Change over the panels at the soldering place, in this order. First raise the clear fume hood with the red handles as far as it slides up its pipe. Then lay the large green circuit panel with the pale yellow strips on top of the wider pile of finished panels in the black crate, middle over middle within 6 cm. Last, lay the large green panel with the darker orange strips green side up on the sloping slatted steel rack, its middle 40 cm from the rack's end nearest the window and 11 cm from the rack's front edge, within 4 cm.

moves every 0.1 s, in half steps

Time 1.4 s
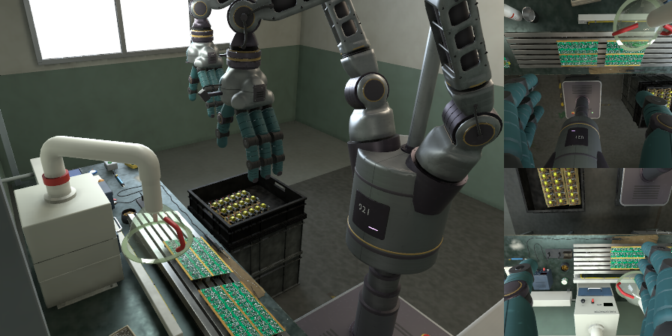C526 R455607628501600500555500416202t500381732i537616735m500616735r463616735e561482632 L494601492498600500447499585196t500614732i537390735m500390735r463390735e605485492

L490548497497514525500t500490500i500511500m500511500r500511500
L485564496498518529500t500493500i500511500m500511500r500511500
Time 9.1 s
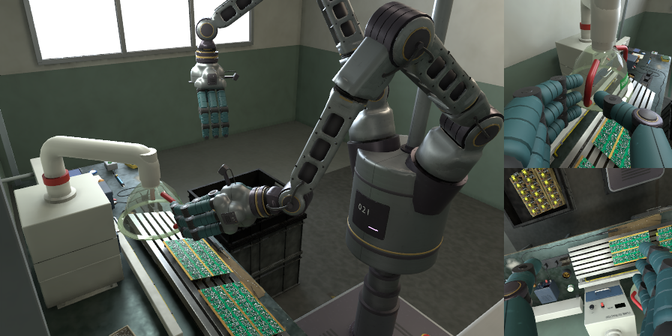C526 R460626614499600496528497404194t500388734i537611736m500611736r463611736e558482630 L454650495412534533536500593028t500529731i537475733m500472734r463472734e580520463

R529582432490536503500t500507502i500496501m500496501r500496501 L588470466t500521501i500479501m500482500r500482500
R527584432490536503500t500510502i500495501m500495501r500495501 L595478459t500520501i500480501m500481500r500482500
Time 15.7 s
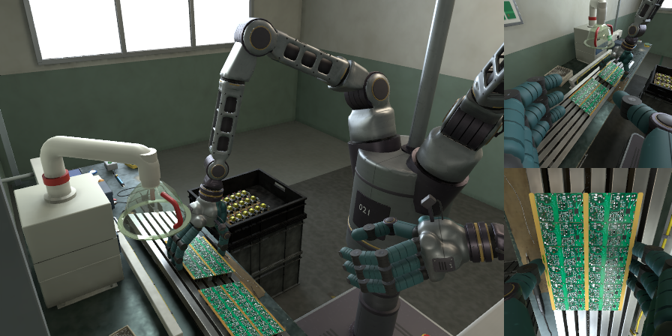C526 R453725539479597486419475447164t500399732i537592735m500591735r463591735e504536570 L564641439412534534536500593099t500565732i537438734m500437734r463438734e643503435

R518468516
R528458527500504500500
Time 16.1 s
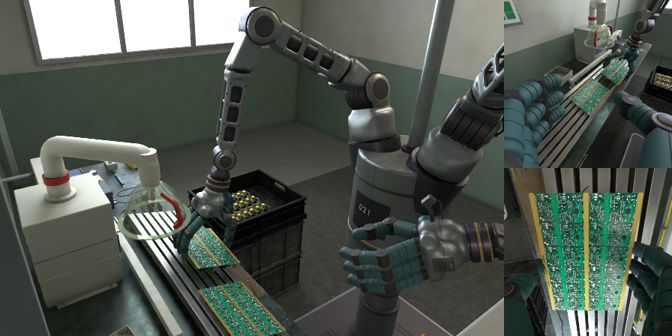C526 R459718546478597487417474451164t500399732i537592735m500591735r463591735e507528573 L565641439412534534536500593099t500565732i537438734m500437734r463438734e643503435

R561470575499520494500
R559474581499520494500
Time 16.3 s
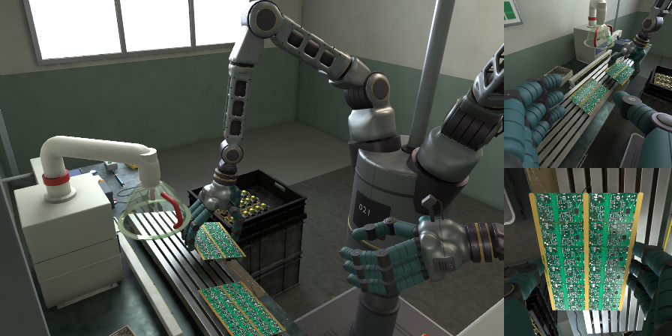C526 R465715553478597488413475458164t500399732i537592735m500591735r463591735e509524578 L565641439412534534536500593099t500565732i537438734m500437734r463438734e643503435

R549480594501522492500
R537486608501526492500
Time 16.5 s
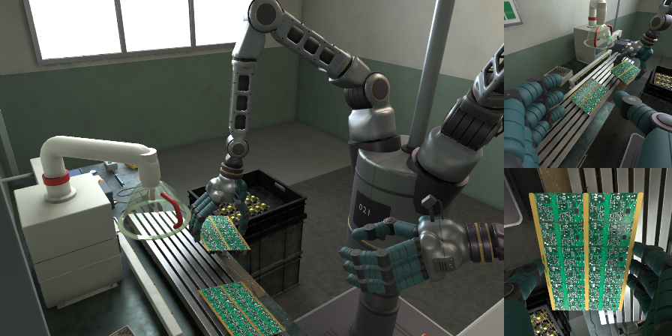C526 R470714563478597489409476465164t500399732i537592735m500591735r463591735e510521584 L565641439412534534536500593099t500565732i537438734m500437734r463438734e643503435

R520492620499528492500
R512496632499528492500
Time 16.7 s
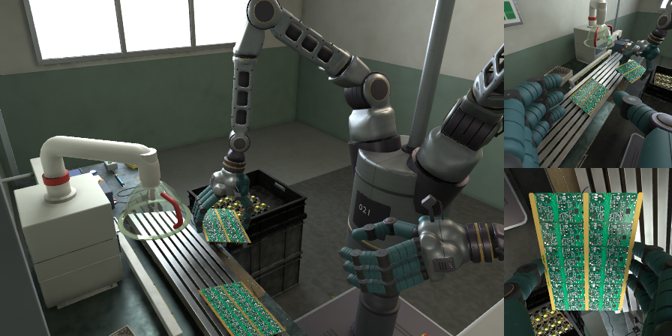C526 R472713575479597491406478475164t500399732i537592735m500591735r463591735e509519592 L565641439412534534536500593099t500565732i537438734m500437734r463438734e643503435

R507498638499528492500
R504498637499530492500
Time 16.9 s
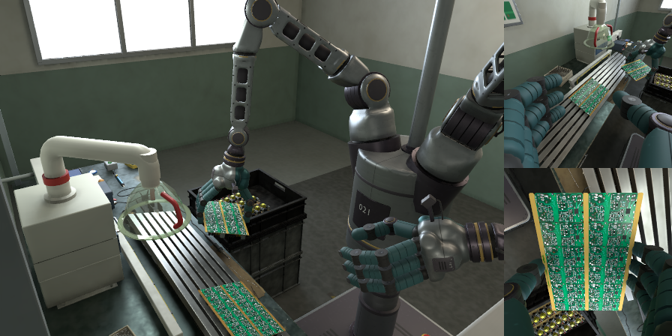C526 R473714590481598493403480485164t500399732i537592735m500591735r463591735e509519603 L565641439412534534536500593099t500565732i537438734m500437734r463438734e643503435

R504498635499530492500
R504498635501530494500
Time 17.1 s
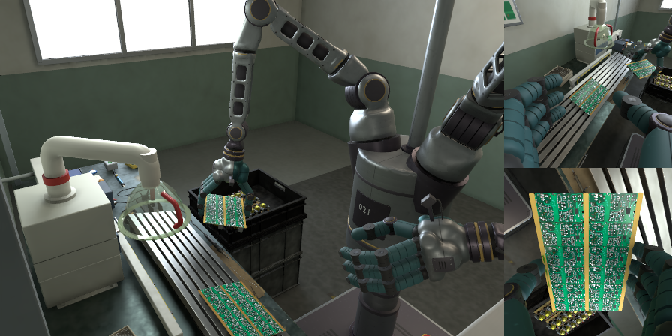C526 R473714604483598494402483496164t500399732i537592735m500591735r463591735e510519614 L564641439412534534536500593099t500565732i537438734m500437734r463438734e643503435

R506496634501530494500
R508496634499530494500
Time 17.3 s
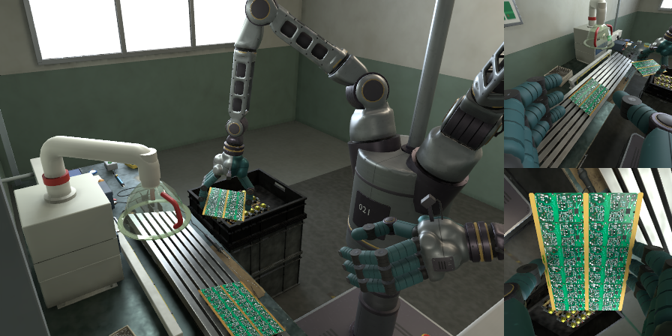C526 R474714614485599496401485504164t500399732i537592735m500591735r463591735e511520622 L564641439412534534536500593099t500565732i537438734m500437734r463438734e643503435

R506496634499530496500
R506498634501530496500
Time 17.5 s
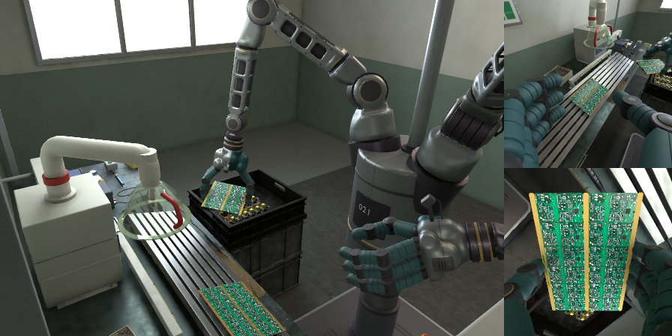C526 R474715631487599497402487517164t500399732i537592735m500591735r463591735e513520632 L564641439412534534536500593099t500565732i537438734m500437734r463438734e643503435

R507504630501530494500
R505514628501530496500
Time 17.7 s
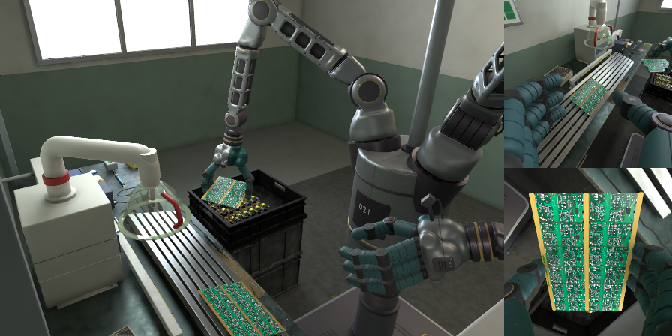C526 R475716645489599498405490528164t500399732i537592735m500591735r463591735e515522639 L564641439412534534536500593099t500565732i537438734m500437734r463438734e643503435

R505532624501528496500
R506548620499528496500
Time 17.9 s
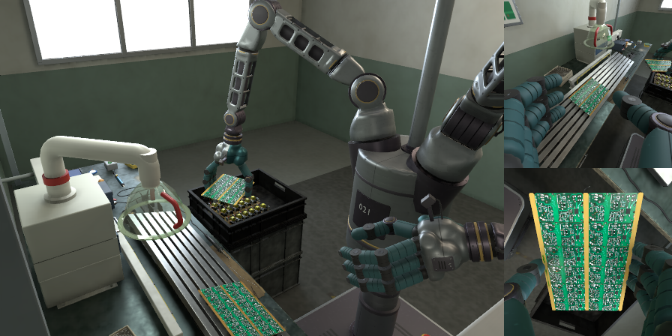C526 R475720658491600499408492538164t500399732i537592735m500591735r463591735e515526646 L564641439412534534536500593099t500565732i537438734m500437734r463438734e643503435

R506556618500530498500
R506558618502530498500
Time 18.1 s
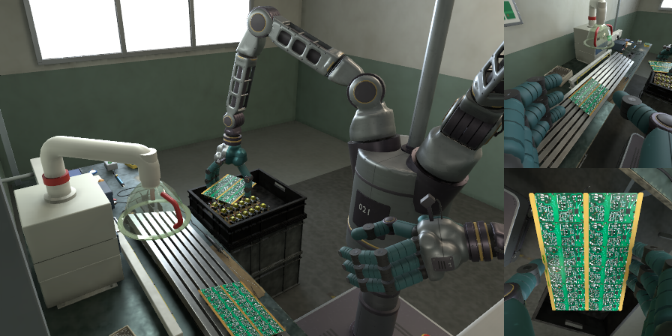C526 R476727670494600499412495548164t500399732i537592735m500592735r463591735e514533653 L564641439412534534536500593099t500565732i537438734m500437734r463438734e643503435

R506556618502530498500e488572546
R506556616502530498500
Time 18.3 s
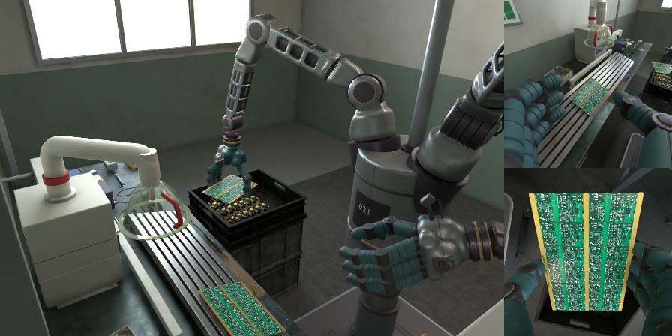C526 R476734683496600499418497557164t500399732i537592735m500592735r463591735e513541658 L564641439412534534536500593099t500565732i537438734m500437734r463438734e643503435

R506556618504528499500
R506558616504528499500
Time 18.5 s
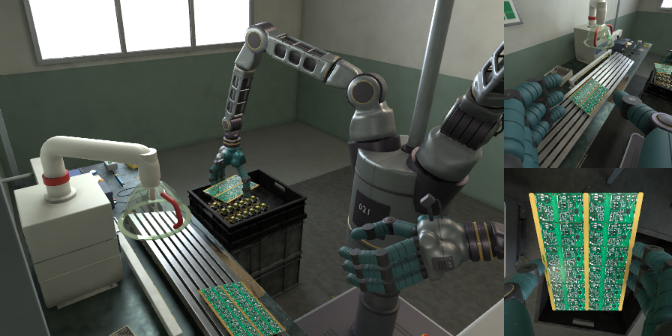C526 R477741695498600499424499565164t500399732i537592735m500592735r463591735e512549663 L564641439412534534536500593099t500565732i537438734m500437734r463438734e643503435

R505558610504528499500
R505558600504524499500
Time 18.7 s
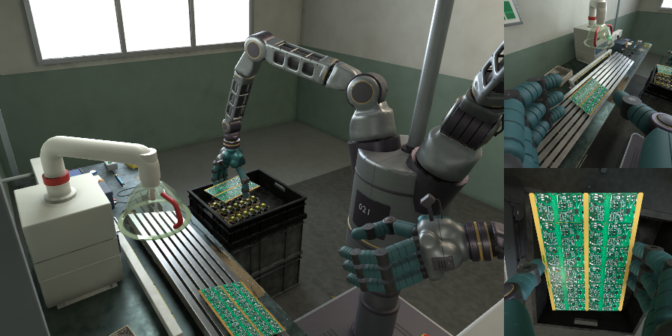C526 R477747706500600499432501573164t500399732i537592735m500592735r463591735e512559667 L564641439412534534536500593099t500565732i537438734m500437734r463438734e643503435

R504558574504516501500
R503558550504508503500
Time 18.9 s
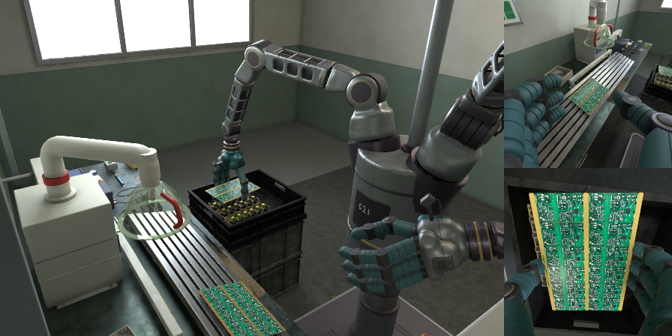C526 R478754713501600499436502577164t500399732i537592735m500592735r463591735e512568671 L564641440412534534536500593099t500565732i537438734m500437734r463438734e643503435

R502554528
R500548518
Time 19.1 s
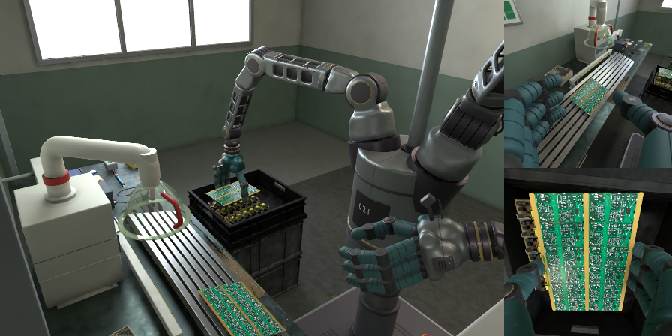C526 R478760716501600499436501577164t500399732i537592735m500592735r463591735e512575673 L564641439412534534536500593099t500565732i537438734m500437734r463438734e643503435

R499536510
R501524508
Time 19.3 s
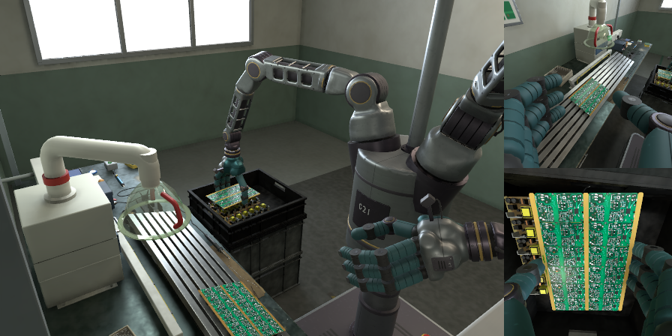C526 R478765718500600500436500577164t500399732i537592735m500592735r463591735e513580674 L564641439412534534536500593099t500565732i537438734m500437734r463438734e643503435

R501512504
hold
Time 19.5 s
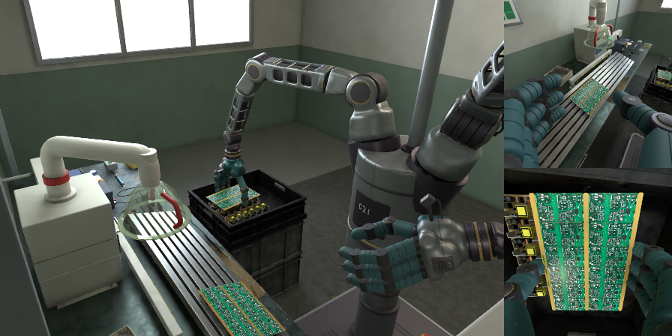C526 R478766718500600500436500577164t500399732i537592735m500592735r463591735e513582674 L564641439412534534536500593099t500565732i537438734m500437734r463438734e643503435

hold
R504494499
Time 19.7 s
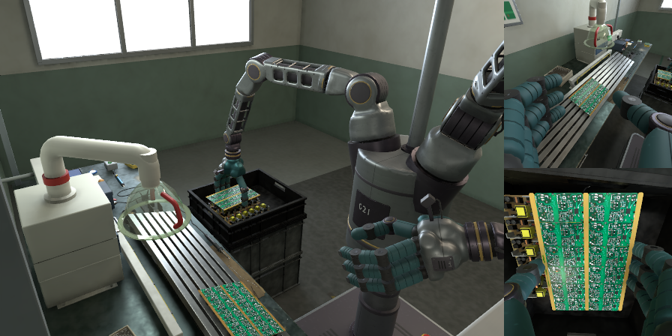C526 R478766718499600501436499577164t500399732i537592735m500592735r463591735e513582674 L564641439412534534536500593099t500565732i537438734m500437734r463438734e643503435

R502494500
hold
hold
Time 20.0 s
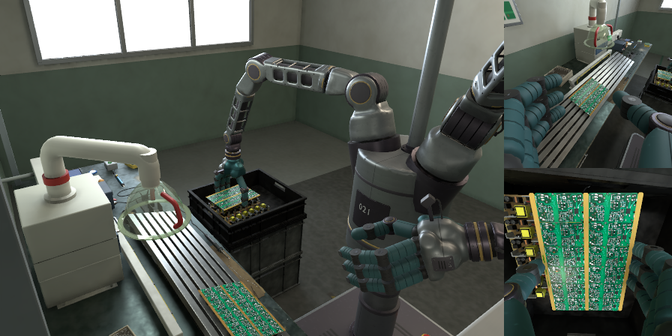C526 R478766718499600501436499577164t500399732i537592735m500592735r463591735e513582674 L564641439412534534536500593099t500565732i537438734m500437734r463438734e643503435

hold
R504492497
hold
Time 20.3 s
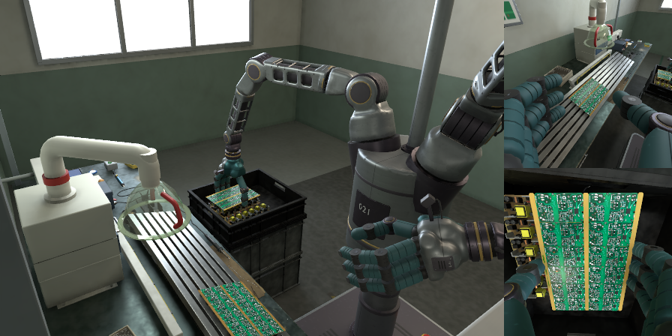C526 R478766718499600501436499577164t500399732i537592735m500592735r463591735e513582674 L564641439412534534536500593099t500565732i537438734m500437734r463438734e643503435

R504492497
hold
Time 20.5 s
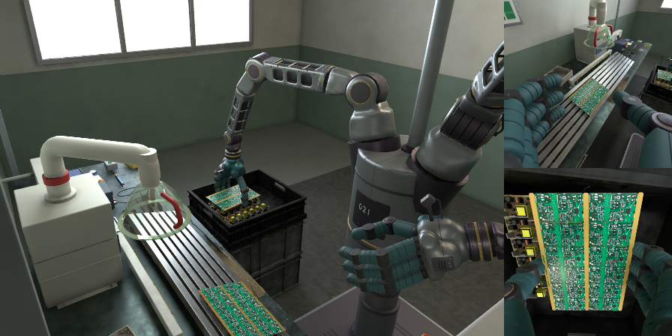C526 R478766718499600501436499577164t500399732i537592735m500592735r463591735e513582674 L564641439412534534536500593099t500565732i537438734m500437734r463438734e643503435

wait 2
R502496500
R502500500
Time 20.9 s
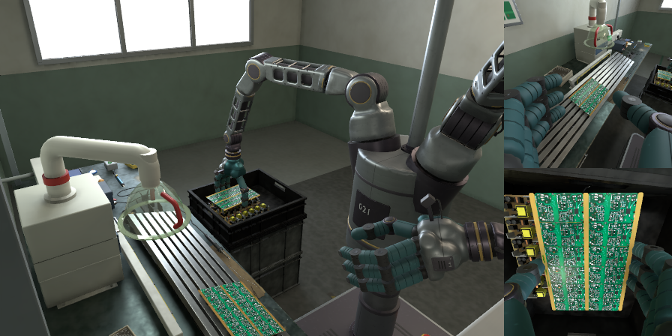C526 R478766718499600501436499577164t500399732i537592735m500592735r463591735e513582674 L564641439412534534536500593099t500565732i537438734m500437734r463438734e643503435

R502504500
R502504500
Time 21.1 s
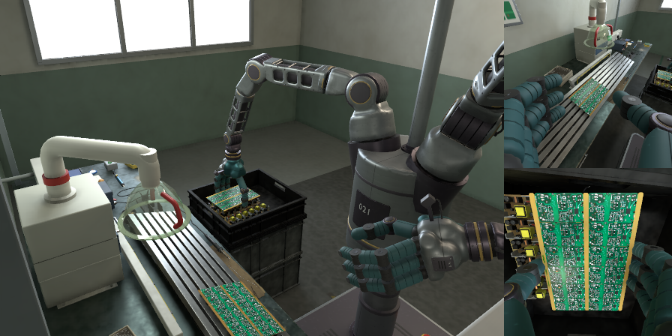C526 R478767718499600501436499577164t500399732i537592735m500592735r463591735e513583674 L564641439412534534536500593099t500565732i537438734m500437734r463438734e643503435

R502506498
R502506498
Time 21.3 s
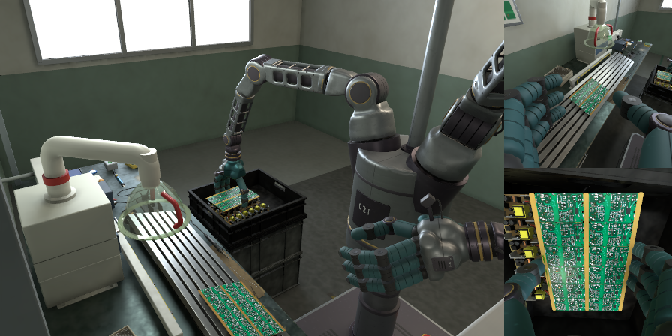C526 R478768718500600501436499577164t500399732i537592735m500592735r463591735e513584674 L564641439412534534536500593099t500565732i537438734m500437734r463438734e643503435

R502504500
R502492500
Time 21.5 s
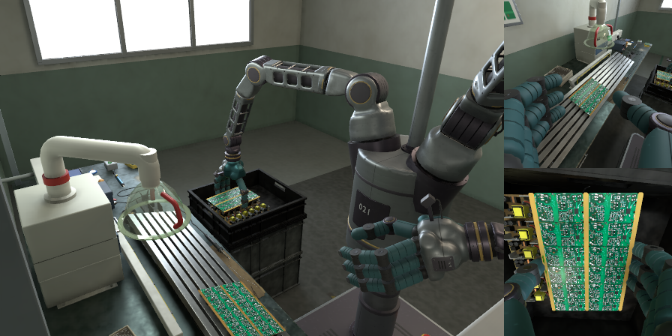C526 R478769718500600500436500577164t500399732i537592735m500592735r463591735e513585674 L564641439412534534536500593099t500565732i537438734m500437734r463438734e643503435

hold
hold
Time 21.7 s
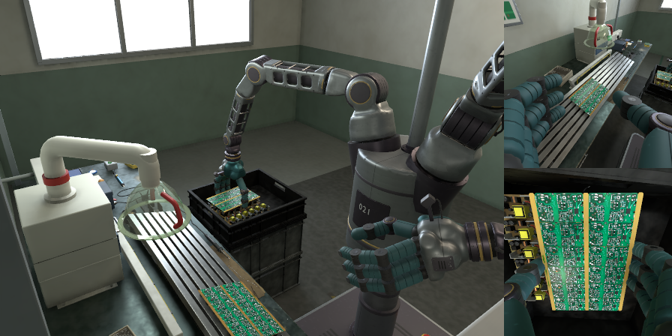C526 R478769718500600500436500577164t500399732i537592735m500592735r463591735e513585674 L564641439412534534536500593099t500565732i537438734m500437734r463438734e643503435

hold
hold
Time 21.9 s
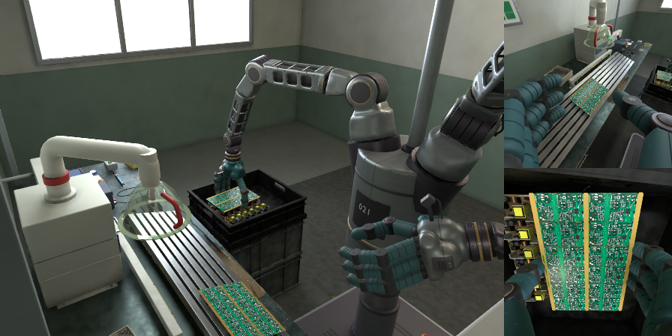C526 R478769718500600501436499577164t500399732i537592735m500592735r463591735e513585674 L564641439412534534536500593099t500565732i537438734m500437734r463438734e643503435

hold
R502494500500500500500t500512502i500494501m500494501r500494501
Rt500503500i500499500m500499500r500499500
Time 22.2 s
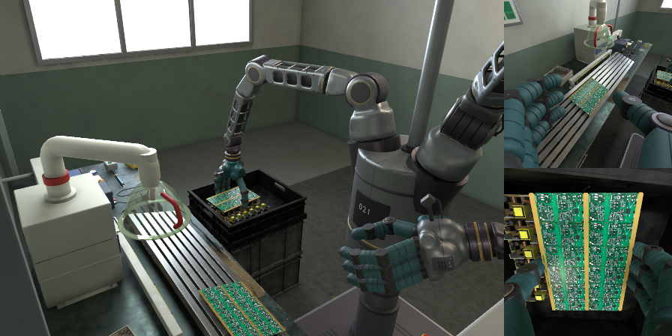C526 R478769718500600500436500577164t500399732i537592735m500592735r463592735e513585674 L564641439412534534536500593099t500565732i537438734m500437734r463438734e643503435

Rt500499500i500501500m500501500r500501500
R502492500t500499500i500502500m500502500r500501500
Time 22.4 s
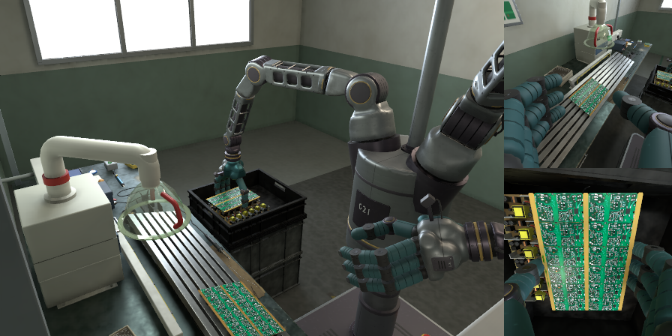C526 R478769718500600500436500577167t500397732i537593735m500593735r463593735e513585674 L564641439412534534536500593099t500565732i537438734m500437734r463438734e643503435

R502486500t500498500i500502500m500502500r500502500
R502478500t500498500i500502500m500502500r500503500
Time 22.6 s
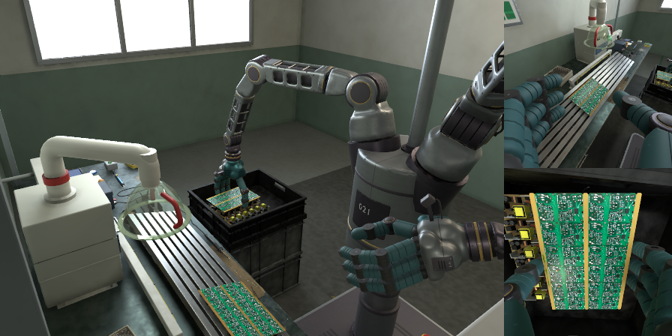C526 R478768718500600501436499577170t500396732i537594735m500594735r463594735e513584674 L564641439412534534536500593099t500565732i537438734m500437734r463438734e643503435

R502458498t500495500i500508500m500508500r500508500
R505438491t500494501i500513500m500513500r500513500
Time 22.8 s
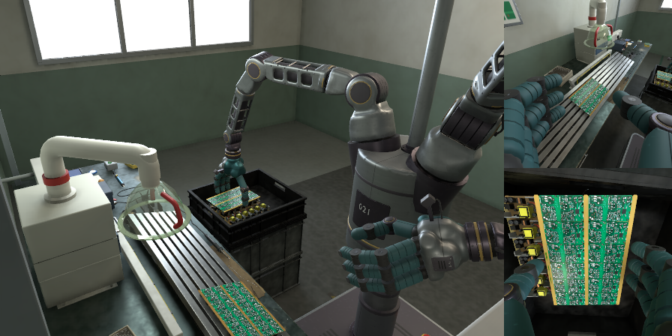C526 R478764717499600501436499577176t500393732i537598735m500598735r463598735e513581674 L564641439412534534536500593099t500565732i537438734m500437734r463438734e643503435

R506426469500494500500t500494501i500516500m500512500r500516500
R512424440500488500500t500496501m500511500
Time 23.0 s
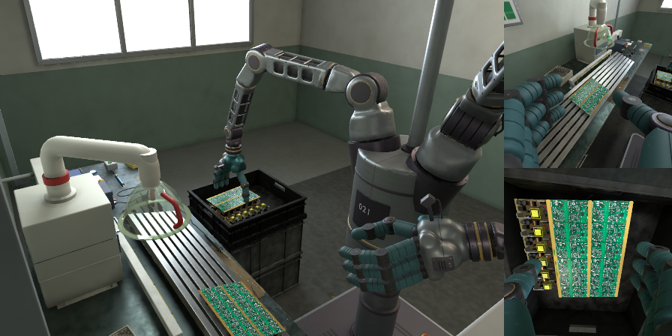C526 R478756714498600501434498575189t500389732i537609735m500607735r463609735e513572673 L564641439412534534536500593099t500565732i537438734m500437734r463438734e643503435

R514426409498482502500t500494500
R518428391498478502500t500496500i500501500
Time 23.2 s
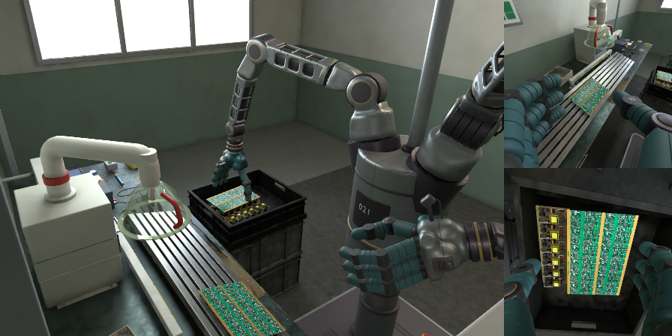C526 R479748704496600502429496570197t500387732i537612735m500612735r463612735e514562671 L564641439412534534536500593099t500565732i537438734m500437734r463438734e643504435

R520432380498474500500
R520434376498474500500
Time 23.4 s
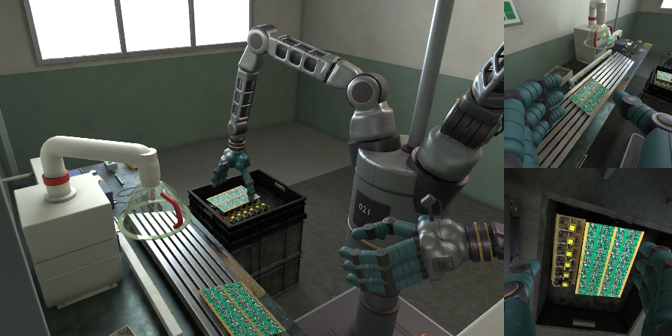C526 R481742692494600502422494563199t500385732i537612735m500612735r463612735e514551667 L564641439412534534536500593099t500565732i537438734m500437734r463438734e643504435

R520434376498476500500
R520434378496476501500
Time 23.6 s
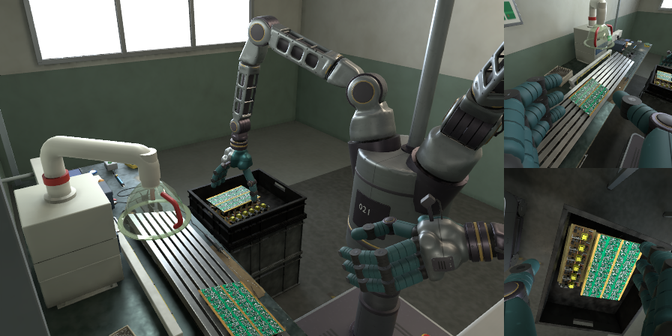C526 R483735679492600502417492556199t500385732i537612735m500612735r463612735e515543663 L564641439412534534536500593099t500565732i537438734m500437734r463438734e643503435

R520434378496474501500t500501500
R520436378498474500500
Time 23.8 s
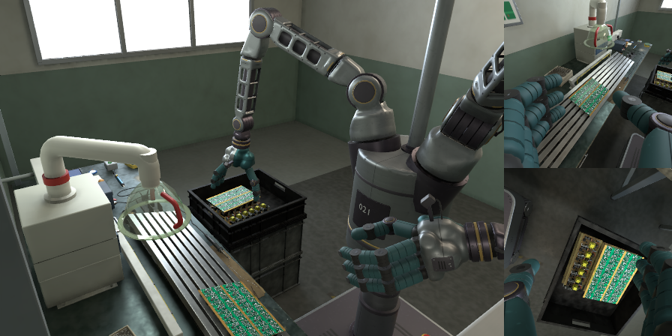C526 R484728667490599502413491548198t500385732i537612735m500612735r463612735e516535658 L564641439412534534536500593099t500565732i537438734m500437734r463438734e643503435

R519444374498476500500
R521456372498476498500
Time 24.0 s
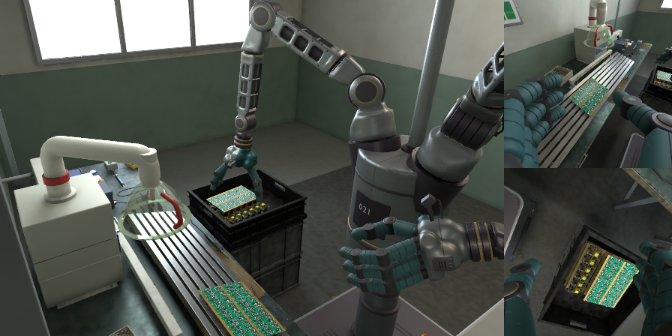C526 R486724657489599501410489542198t500386732i537612735m500612735r463612735e516528651 L564641439412534534536500593099t500565732i537438734m500437734r463438734e643503435

R525470370498474498500
R524480366498474500500
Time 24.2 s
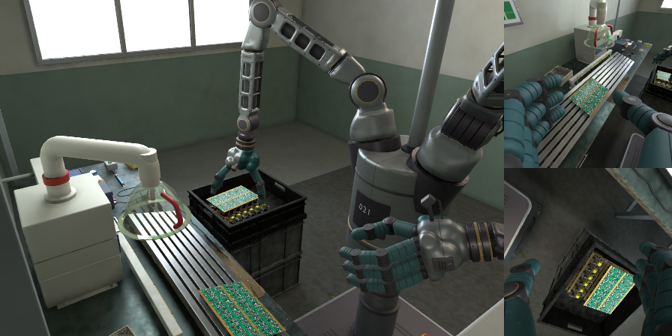C526 R488720640488599500406489531198t500386732i537612735m500612735r463612735e516524644 L564641439412534534536500593099t500565732i537438734m500437734r463438734e643503435

R528488365498474502500
R528490363498476502500
